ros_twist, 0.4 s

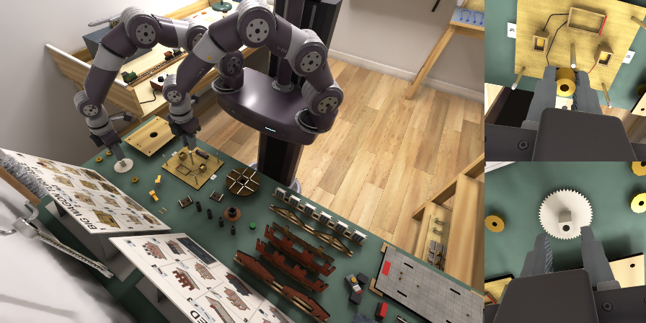R 514 -367 837, 1 0 -100, -10 -99 0, 33. L 357 -137 893, -1 1 -100, 4 -100 -1, 21. Base. Camera 731 349 1508, -52 -36 -77, -58 82 1

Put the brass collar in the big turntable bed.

right_twist: {linear: {x: 0.000, y: 0.000, z: 0.000}, angular: {x: 0.00, y: 0.00, z: 0.00}}
right_gripper: {position: 0.033}
left_twist: {linear: {x: -0.004, y: -0.020, z: -0.044}, angular: {x: -0.01, y: -0.01, z: -0.04}}
left_gripper: {position: 0.010}
cmd_vel: {linear: {x: 0.000, y: 0.000}, angular: {z: 0.000}}
